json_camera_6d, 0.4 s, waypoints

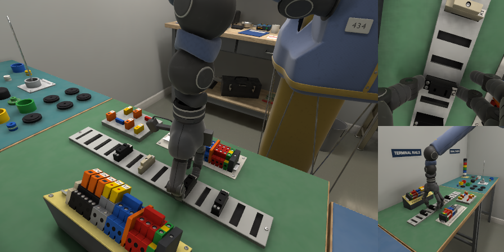R -9 128 493, -5 83 56, 31 -52 80, 62, tips 0 -37 177, 15 58 178, -15 35 179. Camera 418, 5 -83 -56
{"arm": {"position": [-0.009, 0.128, 0.493], "rotation": [-0.948, -0.212, 0.235, 0.313, -0.516, 0.797], "gripper": 0.062, "thumb": [0.000, -0.037, 0.177], "index": [0.015, 0.058, 0.178], "middle": [-0.015, 0.035, 0.179]}}

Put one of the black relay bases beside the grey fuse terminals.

{"arm": {"position": [-0.008, 0.115, 0.484], "rotation": [-0.948, -0.213, 0.236, 0.314, -0.516, 0.797], "gripper": 0.046, "thumb": [0.000, -0.025, 0.174], "index": [0.015, 0.059, 0.178], "middle": [-0.015, 0.018, 0.175]}}
